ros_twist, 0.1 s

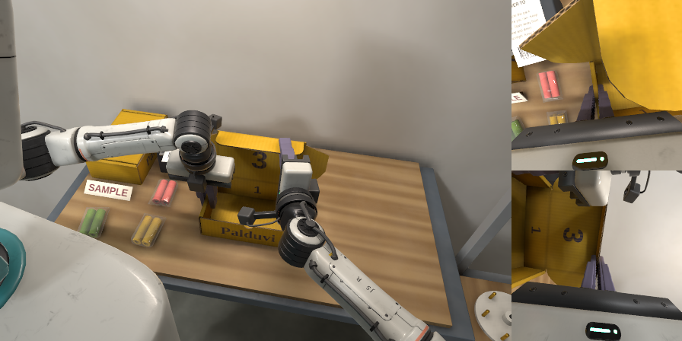R 589 -121 1013, 91 39 -12, 12 2 99, 5. L 509 24 854, 21 4 -98, 20 -98 0, 9. Base. Camera 22 -256 1517, 67 23 -71, 36 -93 4

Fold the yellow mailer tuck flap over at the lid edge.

right_twist: {linear: {x: 0.005, y: 0.003, z: -0.021}, angular: {x: 0.14, y: -0.73, z: 0.01}}
right_gripper: {position: 0.007}
left_twist: {linear: {x: 0.000, y: 0.000, z: 0.000}, angular: {x: 0.00, y: 0.00, z: 0.00}}
left_gripper: {position: 0.006}
cmd_vel: {linear: {x: 0.000, y: 0.000}, angular: {z: 0.00}}
